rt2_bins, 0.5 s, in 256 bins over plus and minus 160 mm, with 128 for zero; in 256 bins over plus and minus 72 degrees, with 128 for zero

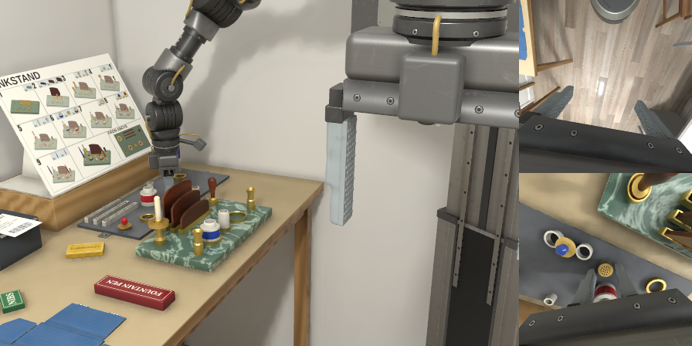R 280 -667 833, 0 0 -100, 35 94 0, 35. L 569 395 1233, 0 -1 -100, -50 87 -1, 110. Base. Camera 858 633 1398, -52 -79 -34, -83 55 -1

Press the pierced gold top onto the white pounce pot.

0 128 128 122 128 128 128 210 128 128 128 128 128 128 0 128 128 128
